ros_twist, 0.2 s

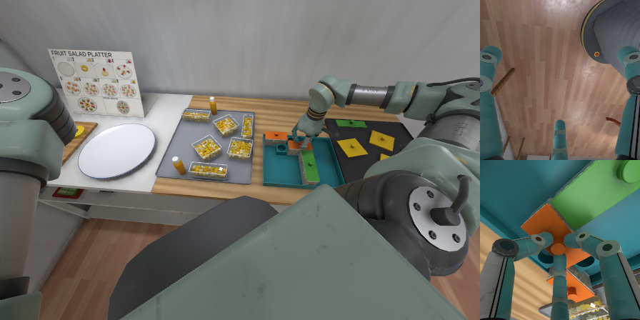R 338 -499 72, 1 -3 -100, 26 96 -2, 19, tips 0 -19 146, 13 7 146, -17 10 146. L 300 378 274, 0 0 -100, 0 -100 0, 142, tips 0 82 147, 71 -41 147, -71 -41 147. Base. Head -31 54. Camera 87 -40 584, 50 -30 -81, -52 -85 0

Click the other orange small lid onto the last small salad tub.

right_twist: {linear: {x: -0.013, y: -0.022, z: 0.091}, angular: {x: 0.00, y: 0.00, z: 0.00}}
right_gripper: {position: 0.039}
right_thumb: {thumb_x: 0.000, thumb_y: -0.018, thumb_z: -0.001}
right_index: {index_x: 0.024, index_y: 0.014, index_z: 0.001}
right_middle: {middle_x: -0.024, middle_y: 0.012, middle_z: -0.001}
left_twist: {linear: {x: 0.000, y: 0.000, z: 0.000}, angular: {x: 0.00, y: 0.00, z: 0.00}}
left_gripper: {position: 0.142}
left_thumb: {thumb_x: 0.000, thumb_y: 0.000, thumb_z: 0.000}
left_index: {index_x: 0.000, index_y: 0.000, index_z: 0.000}
left_middle: {middle_x: 0.000, middle_y: 0.000, middle_z: 0.000}
cmd_vel: {linear: {x: 0.000, y: 0.000}, angular: {z: 0.00}}
head: {pan: 0.00, tilt: 0.00}
